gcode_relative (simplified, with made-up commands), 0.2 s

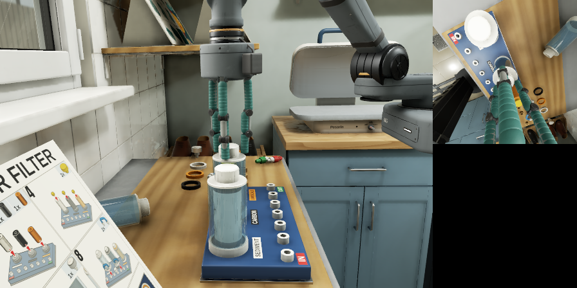R 570 271 1031, 0 0 -100, 94 33 0, 49. Base. Camera 540 948 1207, 8 -97 -24, -100 -7 -3

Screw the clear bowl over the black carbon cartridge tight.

G91 G1 X0.0 Y0.0 Z0.0 A0.0 B0.0 C3.2 S26.8
